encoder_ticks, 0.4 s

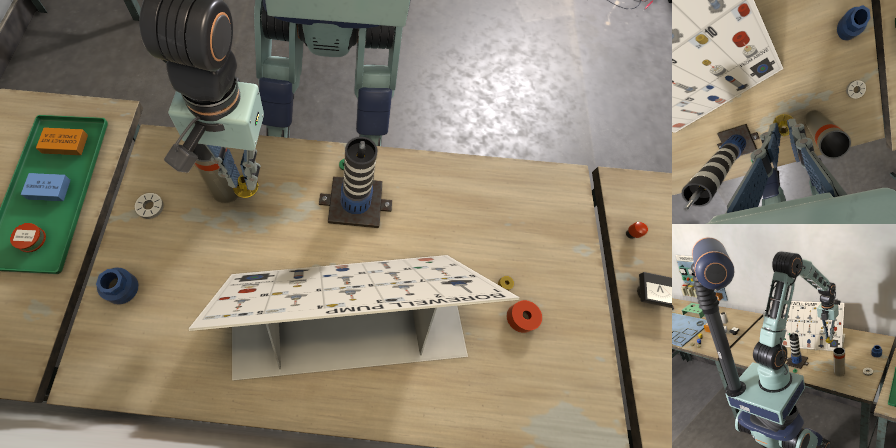R joints 9 25 -1 111 0 44 -8, 474 -80 189, 0 0 -100, -4 -100 0, 16. Torso joints 367. Base. Camera 799 93 784, -40 -3 -92, -10 99 1
2153,2327,2037,3312,2052,2551,1959,16,367,0,0,2048

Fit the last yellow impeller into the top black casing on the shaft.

2057,2220,2064,3360,2044,2615,2075,13,367,0,0,2048
